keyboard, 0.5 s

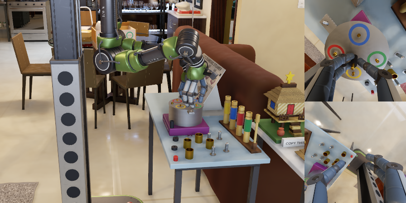R 165 439 1217, 0 100 0, -64 0 -77, 50, tips 0 -34 145, 12 33 147, -12 33 147. L 182 584 1657, -9 100 3, 81 9 -57, 5, tips 0 12 145, 12 -10 146, -12 -10 147. Base. Camera 1501, 0 34 94, 100 -1 0

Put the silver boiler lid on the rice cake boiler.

L> a3 r36 s5 k1 e5 z35 thumb 0 19 0 index 0 -21 1 middle 0 -22 -1
